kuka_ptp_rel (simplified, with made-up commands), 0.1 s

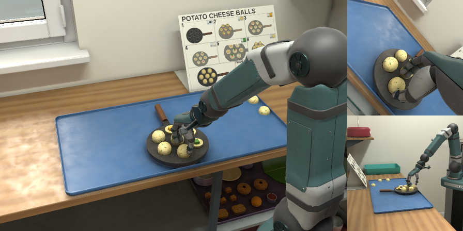R joints 27 3 134 6 0, 457 -182 66, 0 0 -100, 89 -45 0, 44, tips 15 17 125, 24 75 125, 7 76 125. Torso joints 489. Base. Camera -2 562 775, 46 -68 -57, -83 -56 1

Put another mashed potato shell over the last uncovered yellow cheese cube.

PTP_REL {A1 1.33, A2 0.89, A3 -2.51, A4 1.63, A5 0.12}
GRIP(43.7)
